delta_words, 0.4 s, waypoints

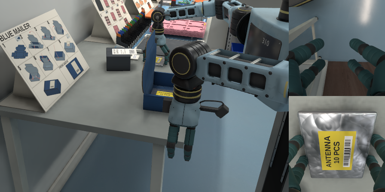R 82 578 1482, 0 100 0, 97 0 -26, 93, tips 19 -54 131, 19 55 132, -19 54 131, -19 -55 132. L 104 450 598, 0 100 1, -22 1 -97, 36, tips 19 26 131, 19 -26 131, -19 -27 131, -19 26 131. Base. Camera 592, 2 47 88, 100 -4 0

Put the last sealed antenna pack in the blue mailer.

R left 1 up 77 close 15t500514501i500479501m500478501r500521501 L right 0 open 1t500499500i500500500m500500500r500500500 B500500500
